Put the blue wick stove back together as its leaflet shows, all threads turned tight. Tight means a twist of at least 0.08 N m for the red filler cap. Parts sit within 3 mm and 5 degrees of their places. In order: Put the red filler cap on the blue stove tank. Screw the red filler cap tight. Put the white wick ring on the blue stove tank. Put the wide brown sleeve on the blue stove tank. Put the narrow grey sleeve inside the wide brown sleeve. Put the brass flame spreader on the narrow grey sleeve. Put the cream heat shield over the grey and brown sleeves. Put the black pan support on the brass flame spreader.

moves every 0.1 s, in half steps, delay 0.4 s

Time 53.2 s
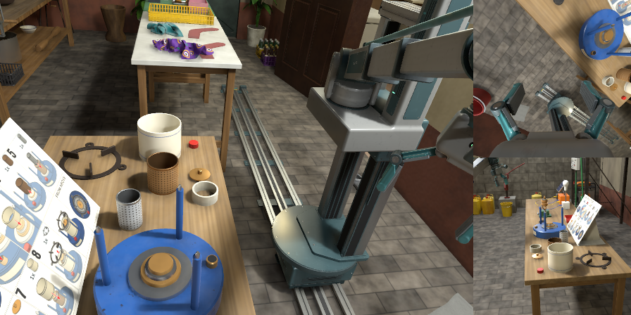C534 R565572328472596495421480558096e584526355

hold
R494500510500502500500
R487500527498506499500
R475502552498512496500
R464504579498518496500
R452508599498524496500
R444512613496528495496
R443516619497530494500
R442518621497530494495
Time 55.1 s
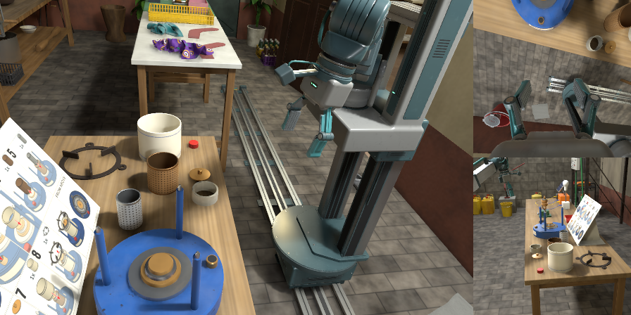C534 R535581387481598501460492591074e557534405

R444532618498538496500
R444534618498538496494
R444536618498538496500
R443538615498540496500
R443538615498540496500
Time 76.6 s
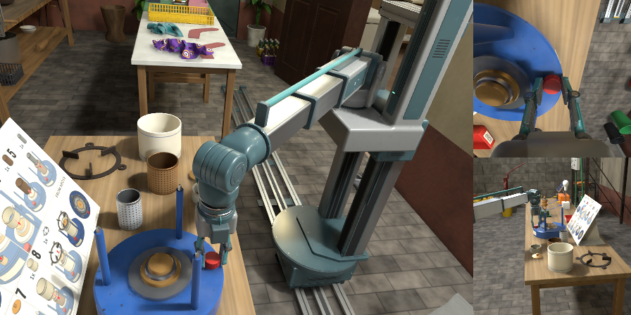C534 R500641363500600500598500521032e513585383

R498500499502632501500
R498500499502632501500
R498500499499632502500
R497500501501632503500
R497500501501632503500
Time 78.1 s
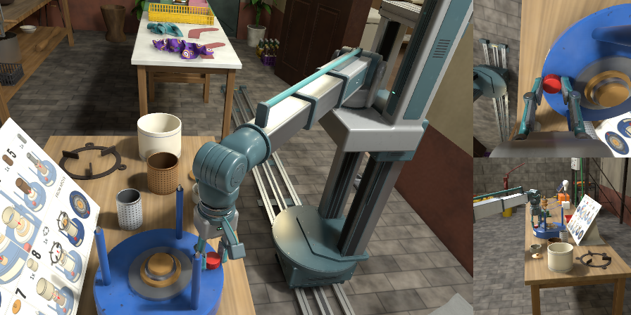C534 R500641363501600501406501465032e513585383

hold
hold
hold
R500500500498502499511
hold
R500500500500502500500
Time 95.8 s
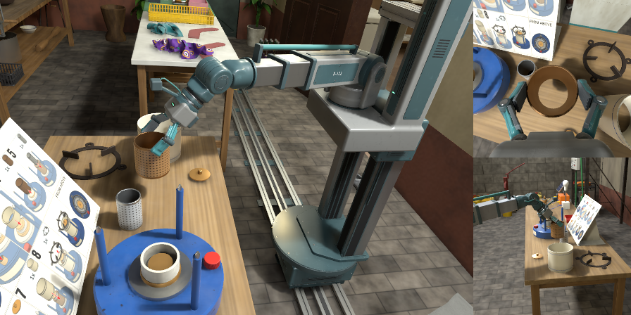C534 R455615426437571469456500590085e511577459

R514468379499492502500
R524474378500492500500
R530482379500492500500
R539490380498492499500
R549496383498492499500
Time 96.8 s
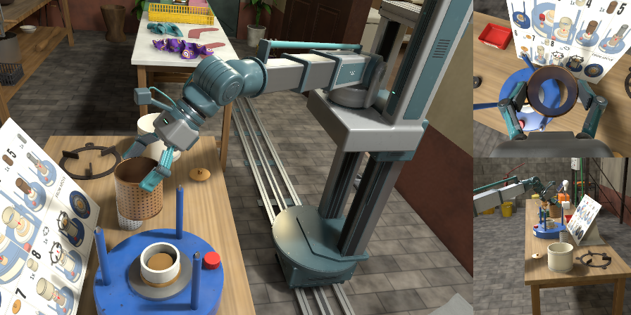C534 R462600372440571463447500585085e512564413

R512540486500498500500
R504526498
hold
hold
hold
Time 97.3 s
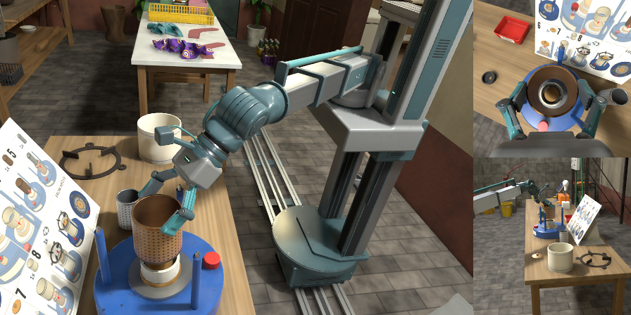C534 R474608355441571461445500583085e521571398

R500512500
R500528500
R500542500499500502500
R500548500
R500542500
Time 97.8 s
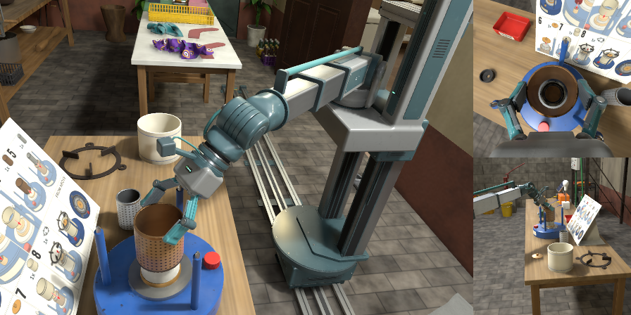C534 R474611355441571461444500583085e521574398

R500532500
R500524500
R502518501
hold
R500504500
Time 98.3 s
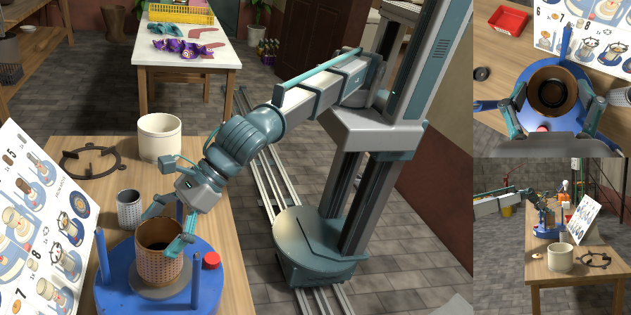C534 R474621354441570460444500583085e521581398

hold
hold
R500502500500500500510
hold
hold
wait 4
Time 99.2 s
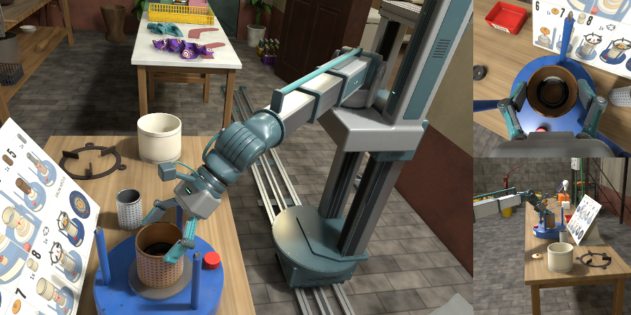C534 R474623355441570460444500583085e521584398

hold
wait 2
R500482500
R498464503
R491442516
R483432534
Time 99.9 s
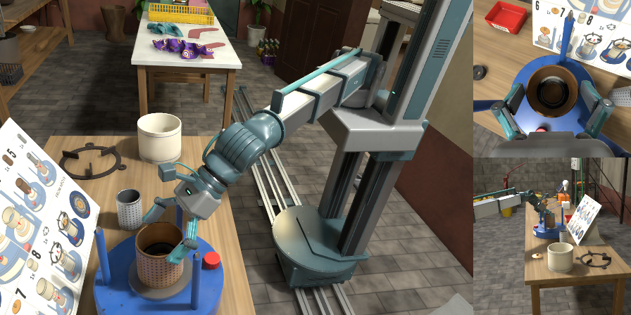C534 R474624355441570460444500583096e521584398

R468444564500502500500
R452462592500504500480
R442482609500506500500
R440494613500506500500
R441504614500506500500
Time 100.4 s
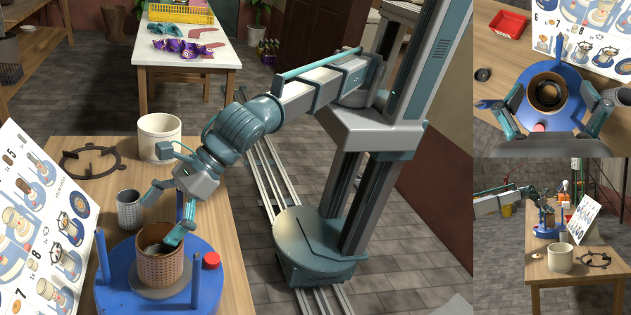C534 R472613358441570460444500583096e520577400

R441514614500506500500
R442528612500506500500
R446542605500506500500
R458558582
R470568556
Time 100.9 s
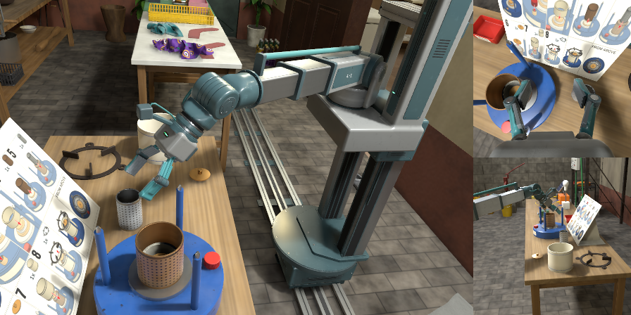C534 R459610383440570463447500585076e511573420

R483562529
R495550513
R501528503
hold
hold
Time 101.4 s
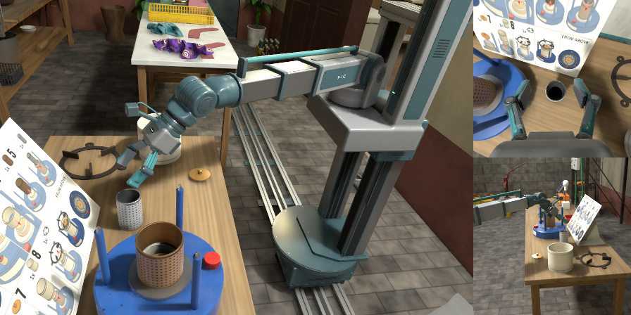C534 R448622402439570464450500587076e502582438

hold
R500516500
R498532499
R498546499
R500548500
R502540501501498498500
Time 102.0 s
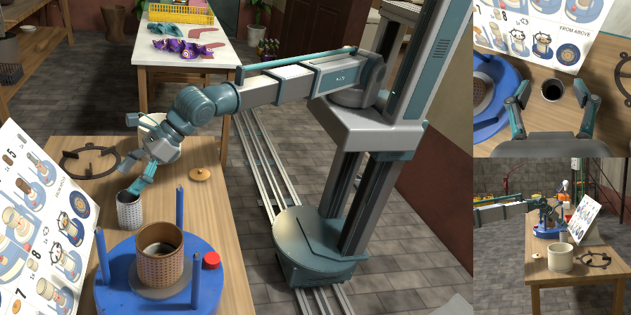C534 R448627402439570464450500587076e502587439

R500528500501498498470
R500518500
R500510500500500500500
hold
hold
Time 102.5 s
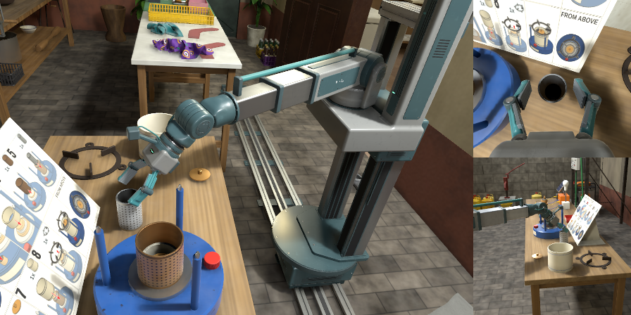C534 R448636402439571464450500586076e502595439

hold
hold
R500484500
R501464498
R506434490
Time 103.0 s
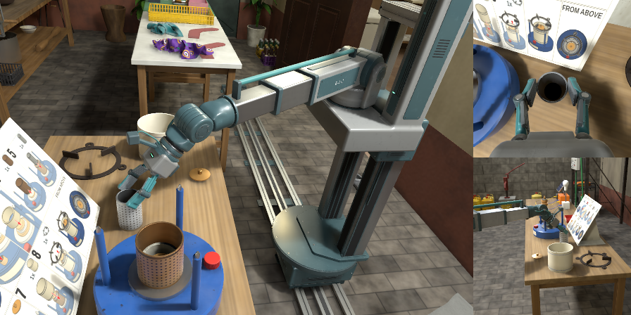C534 R448638402439571464449500586056e501597439

R513414477
R521402459500498500500
R530398444500496500500
R538402430500494500500
R542406423500494500500
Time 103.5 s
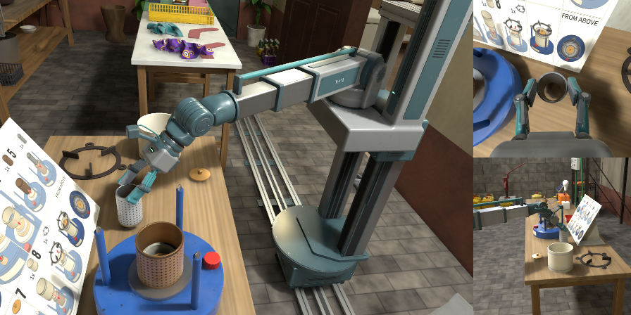C534 R448632402439571464449500586055e502592439

R545412418499492502500
R548416412499492502500
R550420409500492500500
R552426405500492500500
R554436402500490500500
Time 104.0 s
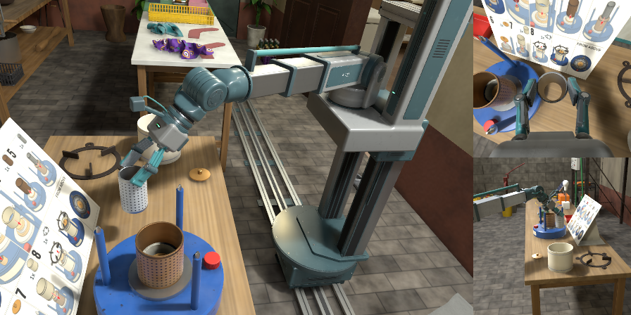C534 R456610389440571463447500585055e507572428

R554450402500490500500
R547482414500492500500
R536516433498494499500
R520538461
R510538483
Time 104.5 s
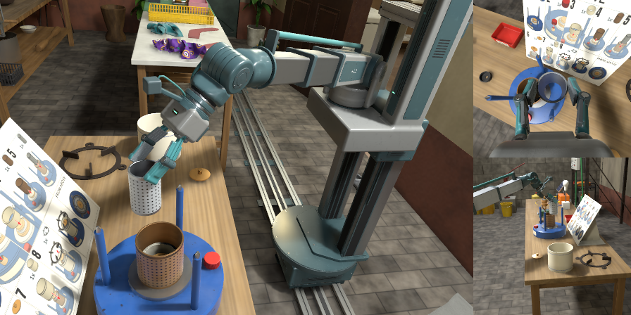C534 R468592369443571459442500581055e515557411

R502524497
hold
hold
R500500500
hold
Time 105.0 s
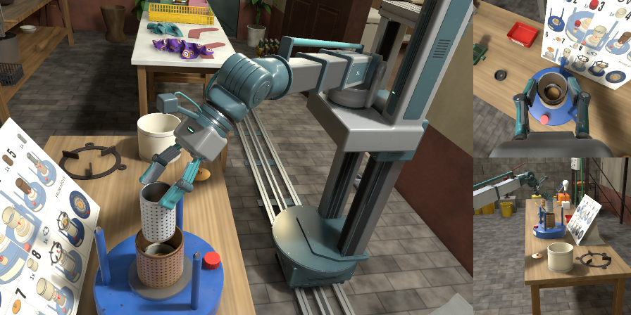C534 R475594355445571456438500579055e520558400

R500502500
R502516501502500501500
R502534501
R502558501
R500574500
R500576500
R500564500
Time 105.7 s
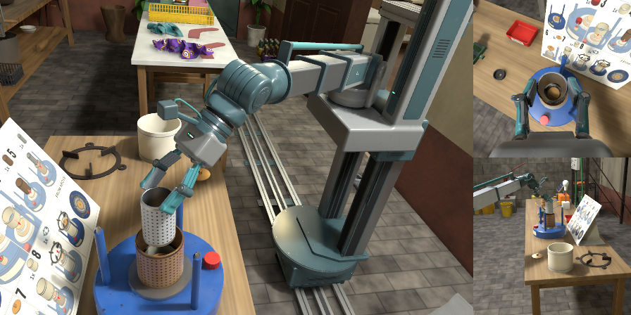C534 R475597355445571456438500579055e520561400

R502546501
R502532501
R500524500
R500518500
R500510500
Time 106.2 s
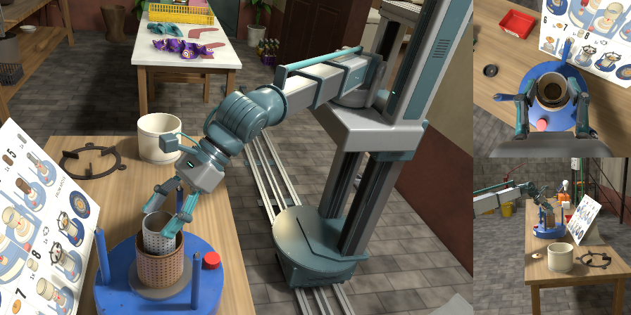C534 R475611355444571457438499579055e521573401

hold
R500502500
hold
hold
R500502500501500498513
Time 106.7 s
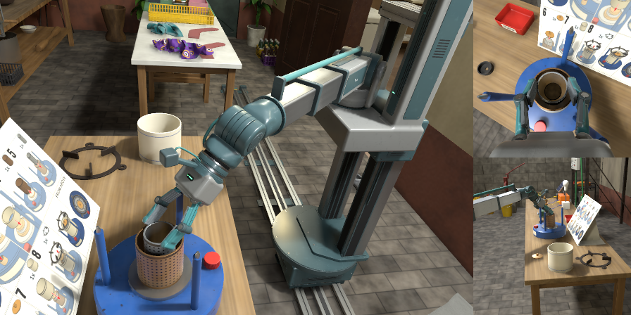C534 R475617355444571457438499579055e521578401

hold
hold
hold
hold
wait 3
R500484500
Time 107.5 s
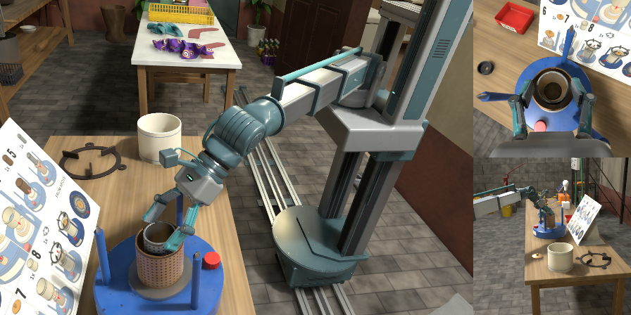C534 R475617355445571457438500579069e521578401

R499464502
R501438510
R504422525500502500500
R507426557500504500500
R512440588500506500494
R514466612501508498500
R516486620501508498488
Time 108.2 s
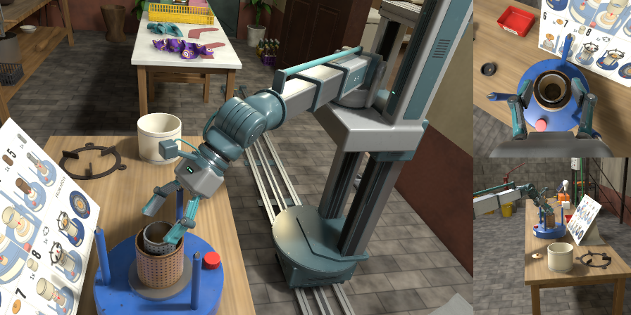C534 R475611356445571457438500579069e521573401

R514504624501510498500
R514516624500510500482
R517524623503510499500
R517530623503512499483
R516534620501512498500
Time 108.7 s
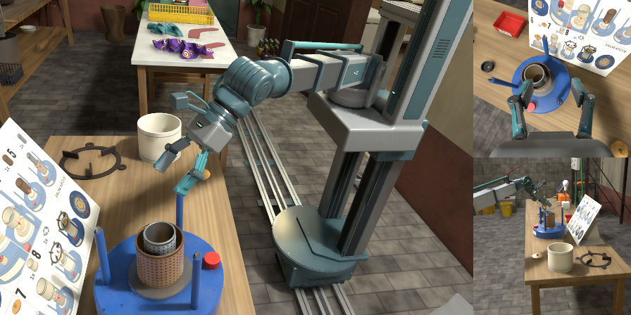C534 R478600375444572460442500581069e524563418

R515538619501512498497
R516542617501512498500
R514546616501512498500
R515550615501512498500
R513554614501514498500
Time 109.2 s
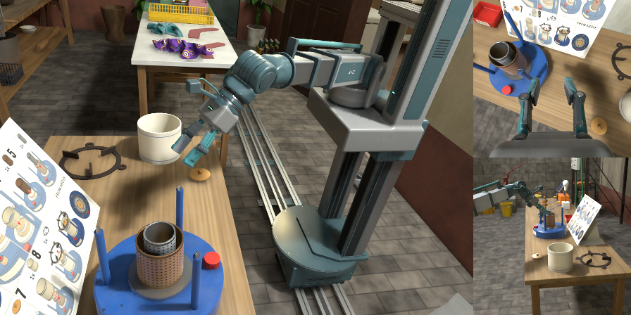C534 R481605403441573465449500586045e530568442

R515558610501514498500
R513562609503514499500
R514566605502514501500
R513572598501514498500
R511576578501512498500
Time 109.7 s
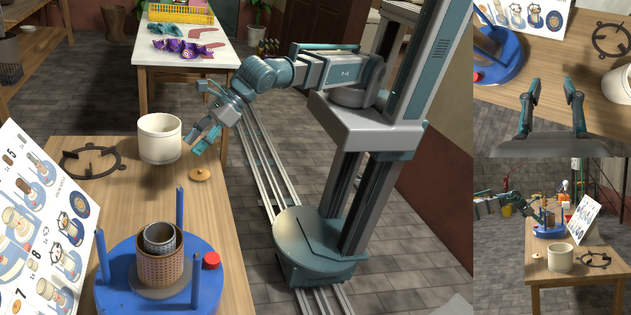C534 R483616430439573471457500590042e536577464

R508572555501508498500
R504562530
R502546513
R501526503
hold
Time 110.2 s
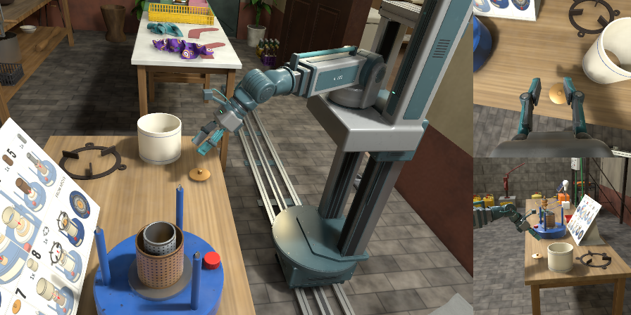C534 R486631453437574477467500594042e541590481

hold
hold
R503522499
R503544499500502500500
R503556499
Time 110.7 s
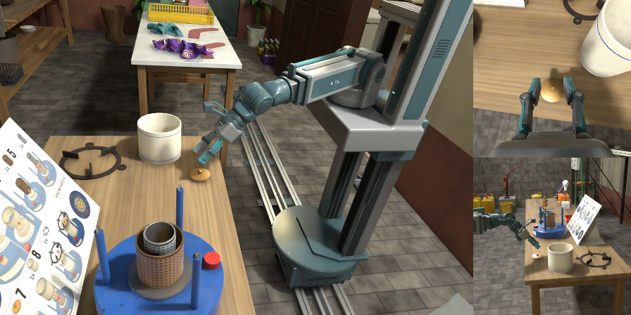C534 R486641456436574479468500595042e542597484

R502554501
R502542501
R500528500500500500465
R500516500
R500508500
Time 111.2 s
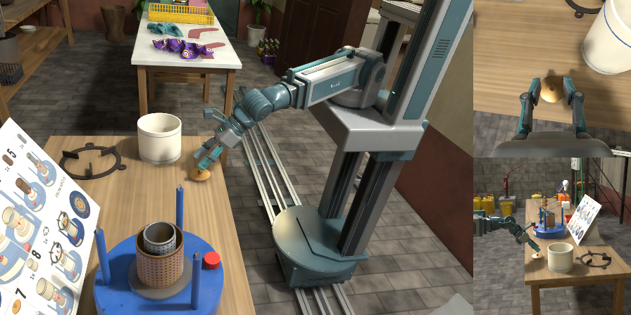C534 R487647456436574479469500595042e542602484

R500504500
hold
hold
hold
hold
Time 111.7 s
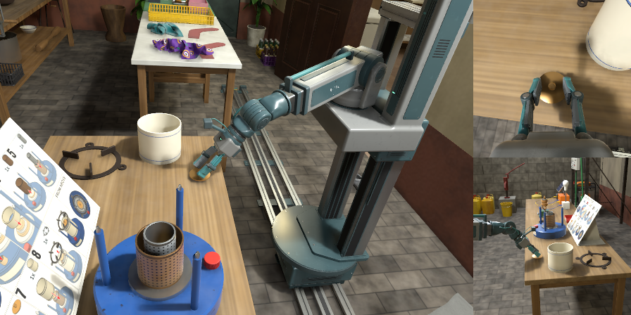C534 R487653456436574479469500595035e542607483

hold
R500482500
R499462497
R499430490500498500500
R497408477500494500500
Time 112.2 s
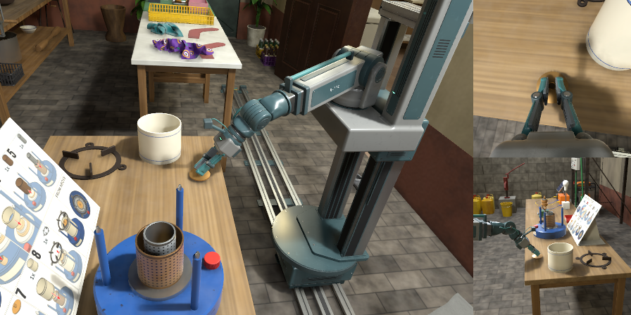C534 R487653456436574479469500595012e542607483

R495396456500492500500
R491394435500490500500
R488398417500488500500
R485404406499484502500
R487412398499484502500
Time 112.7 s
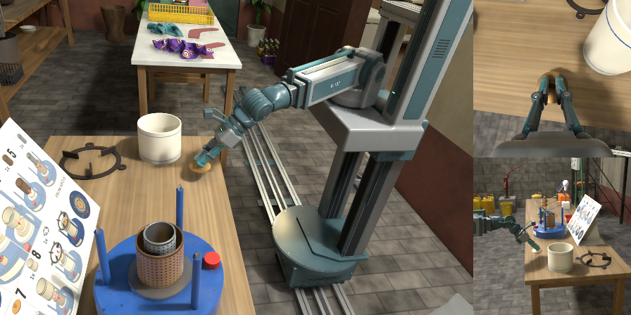C534 R487643455437574479468500595012e542598483

R486418393500484500500
R486424388498484499500
R484430387498484499500
R483434384499486502500
R483438382499486502500
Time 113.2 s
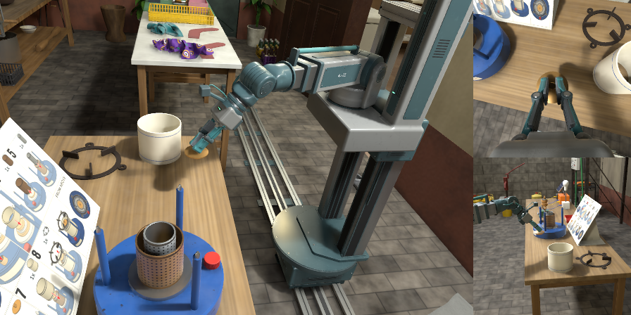C534 R485620437439574473459499591012e538580469

R483442377500486500500
R484448375500486500500
R484454375500486500500
R483460373498486499500
R482470370498486499500
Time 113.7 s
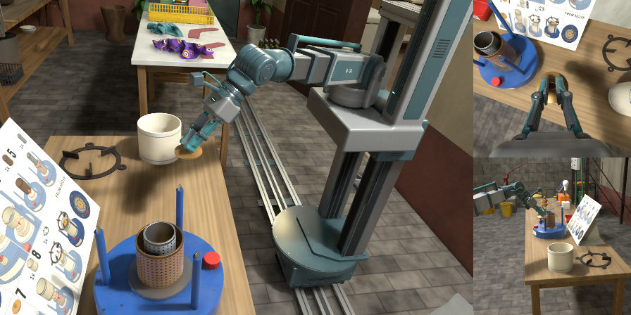C534 R481604410442574466448500586012e531566448

R483480368499488502500
R482500370499488502500
R483520377500488500500
R486548404498490499500
R493566436
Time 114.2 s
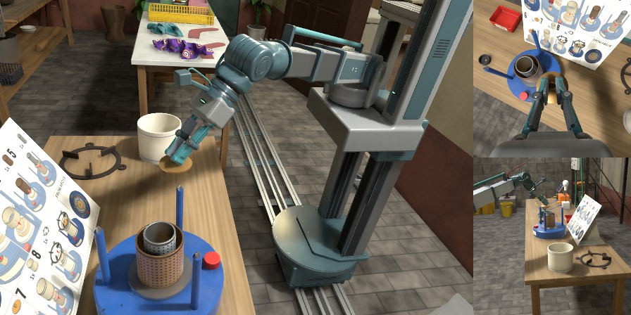C534 R478594382447575460439500580012e523557424

R499566469
R500552488
R500530500500498500500
hold
hold
